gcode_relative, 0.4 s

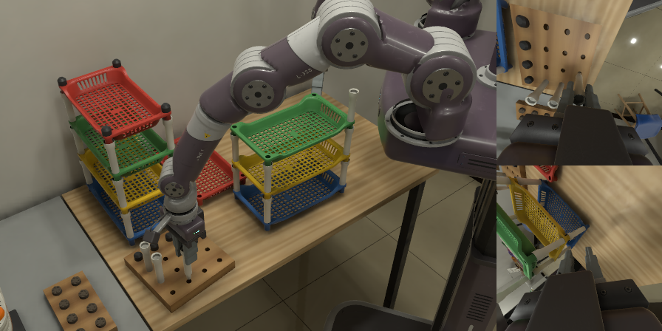R 362 -296 190, -10 61 -79, 14 -78 -61, 25. L 489 315 121, 1 0 -100, -89 45 -1, 22. Base. Camera 67 1008 1037, 28 -71 -64, -94 -35 -2

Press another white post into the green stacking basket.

T2 G91 G1 X-20.2 Y-44.9 Z65.1 A0.0 B0.4 C10.0 S0.0
